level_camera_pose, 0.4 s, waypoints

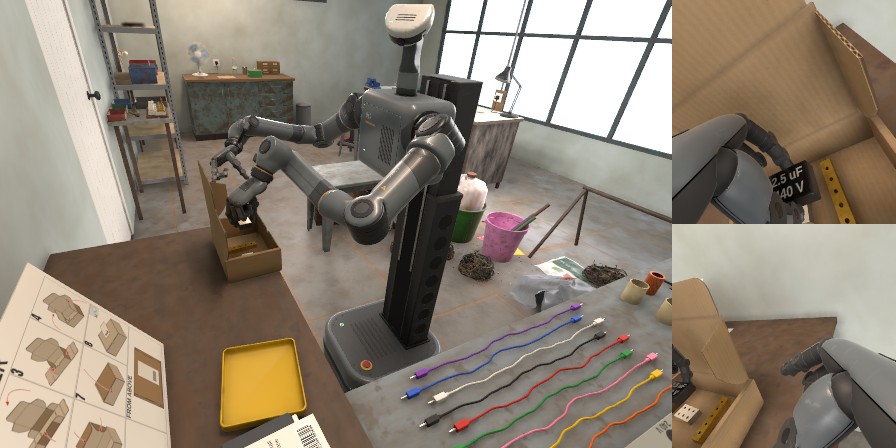R -347 464 1096, 41 64 -65, -85 1 -53, 69, tips 16 -13 122, 29 101 125, 6 43 75, -13 40 67. L -247 499 870, 0 100 1, 74 -1 67, 17, tips 15 -22 123, 25 -68 124, 6 -45 64, -14 -43 56. Base. Camera 614, 2 49 87, 100 -4 0
R413616524541564435415501447069t500500500i500500500m500500500r500500500 L438625468500600501574499567017t500500500i500500500m500500500r500500500 B500500500

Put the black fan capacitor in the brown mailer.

Ri501504498r500500499 L431632480500600501573499568002t504479495i499517494
